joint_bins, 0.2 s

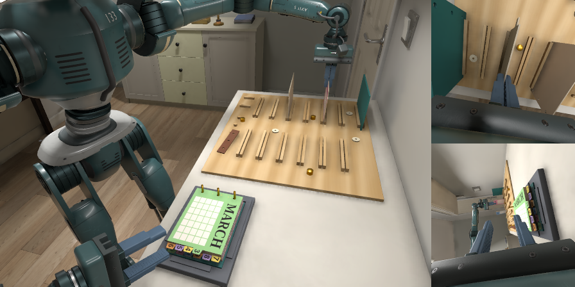R joints 85 58 -124 87 21 53 -50, 479 -176 109, 19 97 -13, 9 -15 -98, 40. L joints 108 68 -122 60 -76 79 100, 465 587 120, 1 -1 -100, -93 -37 0, 1. Torso joints 423. Base. Camera 768 -346 521, -54 62 -56, 78 63 -6

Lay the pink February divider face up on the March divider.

127 131 138 143 127 119 110 92 134 124 131 135 128 136 137 1 128 128 128 128
